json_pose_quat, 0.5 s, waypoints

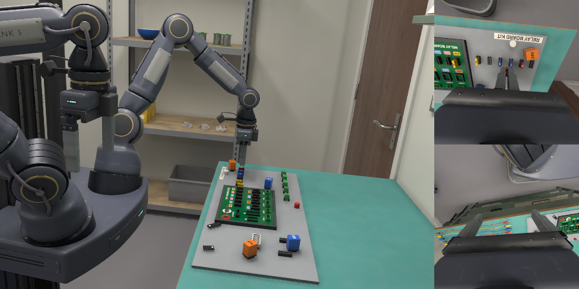R 219 -260 282, 0 0 -100, 0 100 0, 110. L 407 405 72, 0 0 -100, -11 99 0, 4. Base. Camera 571 -862 526, -19 93 -30, 97 22 7
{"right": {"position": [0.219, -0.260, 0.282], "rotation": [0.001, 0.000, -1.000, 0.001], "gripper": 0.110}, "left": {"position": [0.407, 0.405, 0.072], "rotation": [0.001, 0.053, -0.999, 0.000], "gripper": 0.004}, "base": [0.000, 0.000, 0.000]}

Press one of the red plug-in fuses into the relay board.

{"right": {"rotation": [0.000, 0.000, -1.000, 0.000]}, "left": {"position": [0.422, 0.294, 0.072], "gripper": 0.000}}
